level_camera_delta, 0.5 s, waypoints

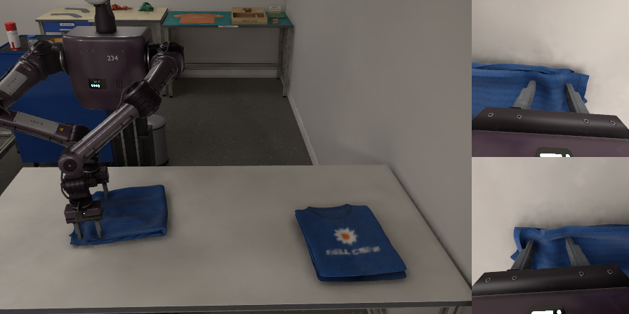R -516 932 1298, 3 100 0, 97 -3 24, 55. L -480 932 1086, 4 100 0, -99 4 -17, 52. Base. Camera 1753, 1 50 87, 100 -1 0

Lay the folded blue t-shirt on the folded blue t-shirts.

R507502501501500499488 L508502501501500499486 B500500500
